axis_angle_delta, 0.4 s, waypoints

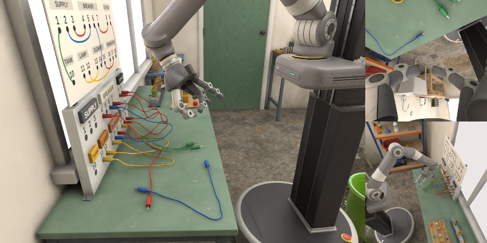R 529 196 172, -43 32 -85, -63 -77 3, 22, tips 0 -24 158, 30 124 157, 0 21 160, -30 124 157. Camera 623 925 479, -5 -91 -41, -100 7 -4

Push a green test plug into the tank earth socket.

position: -1.1 -4.4 -3.7; rotation: -0.09 0.03 1.00 23.2; gripper: 2.2; thumb: 0.0 0.0 0.0; index: 0.0 0.0 0.0; middle: 0.0 0.0 0.0; ring: 0.0 0.0 0.0
